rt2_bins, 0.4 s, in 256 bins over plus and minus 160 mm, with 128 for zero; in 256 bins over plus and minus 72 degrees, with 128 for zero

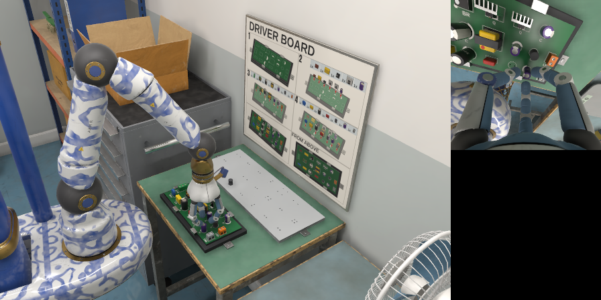R 376 -48 55, 0 1 -100, -3 -100 -1, 22, tips 0 -19 147, 16 9 147, -17 9 147. Base. Camera 92 -901 879, 32 77 -55, 92 -38 -1

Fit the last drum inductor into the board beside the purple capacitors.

0 178 185 135 127 128 123 210 128 128 128 128 128 128 128 128 128 128 128 128
